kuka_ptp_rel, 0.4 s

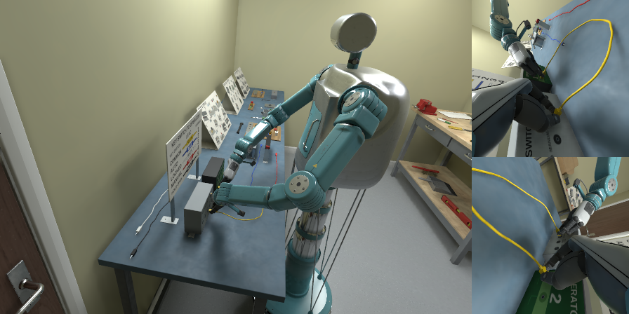R joints 42 16 -79 71 43 -24 -32, 463 17 57, 44 1 -90, 10 99 7, 0, tips 14 35 124, 17 55 125, 7 45 63. L joints 35 38 -62 72 98 -33 -98, 472 187 58, 41 -6 -91, -2 100 -7, 0, tips 15 -37 123, 16 -56 125, 7 -45 63. Torso joints 520. Base. Camera 333 1012 770, 7 -88 -48, -99 -12 8

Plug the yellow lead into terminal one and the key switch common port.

R: PTP_REL {A1 0.01, A2 -0.97, A3 0.62, A4 -2.18, A5 -0.49, A6 0.69, A7 0.24}
R: SET_thumb({thumb_x 1.1, thumb_y 5.9, thumb_z -5.1})
R: SET_index({index_x 1.3, index_y -6.0, index_z -5.5})
L: PTP_REL {A1 0.05, A2 -1.20, A3 1.20, A4 -2.39, A5 1.13, A6 -0.19, A7 -2.72}
L: SET_thumb({thumb_x 1.0, thumb_y -5.8, thumb_z -4.6})
L: SET_index({index_x 1.3, index_y 6.2, index_z -6.0})
